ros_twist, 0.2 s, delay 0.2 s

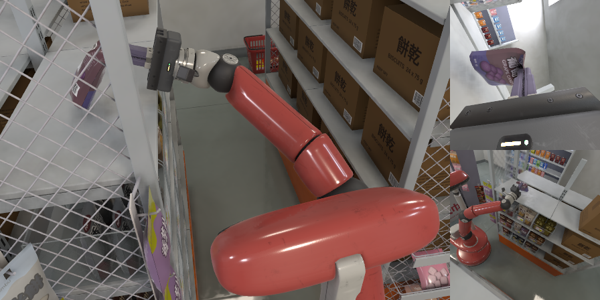R 435 425 631, 0 94 33, 0 -33 94, 2. Camera -294 295 917, 79 -8 -60, -14 -99 -6

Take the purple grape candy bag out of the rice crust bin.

twist: {linear: {x: 0.000, y: -0.120, z: -0.091}, angular: {x: -0.30, y: 0.00, z: -0.01}}
gripper: {position: 0.003}
